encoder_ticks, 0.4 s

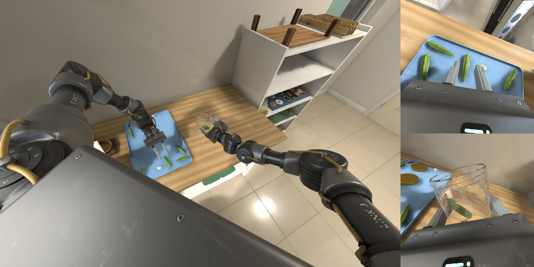R joints 64 -1 -115 71 19 -19 -132, 578 214 146, 51 82 -27, 82 -35 46, 82. L joints 83 55 -143 89 -26 47 -172, 339 364 57, -37 -67 -64, -88 48 0, 34. Torso joints 884. Base. Head 26 53. Camera 117 34 721, 54 26 -80, 43 -90 0
2774,2035,744,2859,2270,1834,544,82,2996,2676,425,3057,1753,2582,86,34,884,0,0,2048,2341,2657

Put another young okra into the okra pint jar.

2774,2035,745,2859,2269,1834,544,70,2967,2666,433,3038,1768,2579,86,34,884,0,0,2048,2340,2656
